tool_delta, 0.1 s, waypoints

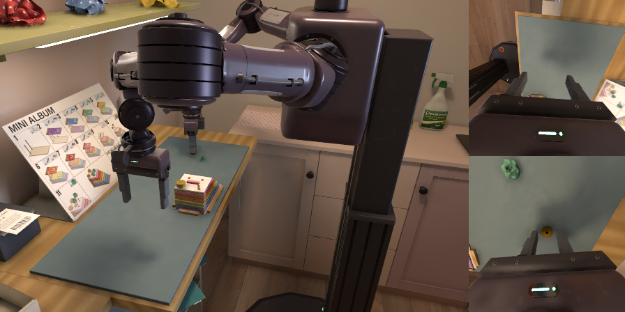R -142 576 1192, 0 100 0, -2 0 100, 38. L -188 448 659, 0 100 0, -97 0 25, 80. Base. Camera 615, 1 46 89, 100 -2 0

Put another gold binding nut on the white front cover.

R500500508500501500500 L500500500500500501500 B500500500
